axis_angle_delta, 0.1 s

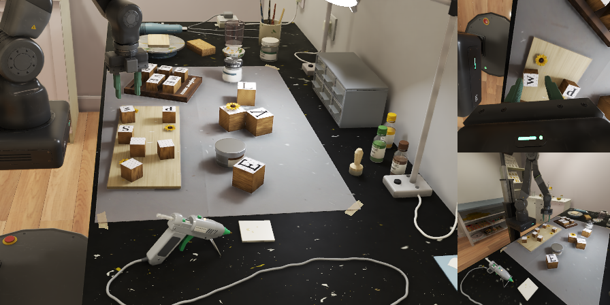R 339 83 90, 0 1 -100, 94 35 0, 46. Base. Camera 371 -1443 764, 15 86 -49, 99 -15 5

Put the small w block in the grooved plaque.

position: -0.3 -1.6 -0.3; rotation: -0.06 -0.01 -1.00 8.0
base: 0.0 0.0 0.0
